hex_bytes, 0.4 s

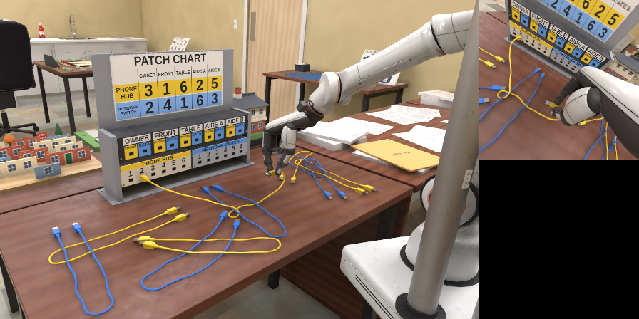R 115 413 1023, -13 98 -13, -70 0 72, 0, tips 23 51 176, 24 79 178, 9 64 88, -15 61 79, -32 60 72. Base. Camera 508, 1 36 93, 100 -2 0

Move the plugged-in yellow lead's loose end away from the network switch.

8057267DF8CE8053F8FFF800800800800800800800800800800800800800800800800800800
